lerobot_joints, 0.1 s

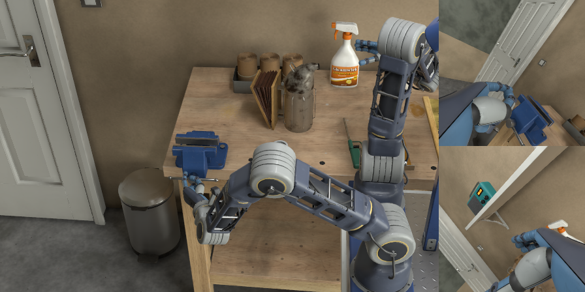R joints 92 3 -28 140 95 92 -57, 262 -466 1264, 100 8 0, 8 -99 8, 81, tips 13 -10 103, 18 89 104, 3 90 105, -11 90 102. L joints 10 45 15 112 107 65 -72, 704 -82 1062, -22 -97 -12, -98 22 5, 0, tips 28 -66 80, 24 -93 102, 4 -34 54, -8 -32 49. Torso joints 578. Camera 385 1241 2328, 15 -75 -64, -99 -14 -6
{"right_j1.pos": 91.7, "right_j2.pos": 3.4, "right_j3.pos": -28.2, "right_j4.pos": 140.1, "right_j5.pos": 94.6, "right_j6.pos": 92.3, "right_j7.pos": -56.5, "right_grip.pos": 100, "right_thumb_x.pos": 12.5, "right_thumb_y.pos": -10.3, "right_thumb_z.pos": 103.3, "right_index_x.pos": 17.8, "right_index_y.pos": 89.0, "right_index_z.pos": 104.3, "right_middle_x.pos": 3.3, "right_middle_y.pos": 89.6, "right_middle_z.pos": 105.3, "right_ring_x.pos": -10.6, "right_ring_y.pos": 89.9, "right_ring_z.pos": 102.2, "left_j1.pos": 10.0, "left_j2.pos": 44.6, "left_j3.pos": 14.5, "left_j4.pos": 112.1, "left_j5.pos": 107.1, "left_j6.pos": 64.9, "left_j7.pos": -72.3, "left_grip.pos": 0, "left_thumb_x.pos": 27.7, "left_thumb_y.pos": -65.7, "left_thumb_z.pos": 79.6, "left_index_x.pos": 23.9, "left_index_y.pos": -92.6, "left_index_z.pos": 101.8, "left_middle_x.pos": 4.4, "left_middle_y.pos": -34.2, "left_middle_z.pos": 53.6, "left_ring_x.pos": -8.2, "left_ring_y.pos": -32.1, "left_ring_z.pos": 49.1, "t1.pos": 577.6}

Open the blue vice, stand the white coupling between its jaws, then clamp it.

{"right_j1.pos": 91.7, "right_j2.pos": 3.4, "right_j3.pos": -28.2, "right_j4.pos": 140.1, "right_j5.pos": 94.6, "right_j6.pos": 92.3, "right_j7.pos": -56.5, "right_grip.pos": 100, "right_thumb_x.pos": 12.5, "right_thumb_y.pos": -10.3, "right_thumb_z.pos": 103.3, "right_index_x.pos": 17.8, "right_index_y.pos": 89.0, "right_index_z.pos": 104.3, "right_middle_x.pos": 3.3, "right_middle_y.pos": 89.6, "right_middle_z.pos": 105.3, "right_ring_x.pos": -10.6, "right_ring_y.pos": 89.9, "right_ring_z.pos": 102.2, "left_j1.pos": 6.6, "left_j2.pos": 52.4, "left_j3.pos": 14.8, "left_j4.pos": 104.6, "left_j5.pos": 105.8, "left_j6.pos": 63.7, "left_j7.pos": -73.1, "left_grip.pos": 0, "left_thumb_x.pos": 27.9, "left_thumb_y.pos": -66.2, "left_thumb_z.pos": 80.2, "left_index_x.pos": 24.0, "left_index_y.pos": -92.5, "left_index_z.pos": 101.9, "left_middle_x.pos": 4.4, "left_middle_y.pos": -34.2, "left_middle_z.pos": 53.5, "left_ring_x.pos": -8.2, "left_ring_y.pos": -32.1, "left_ring_z.pos": 49.1, "t1.pos": 577.6}
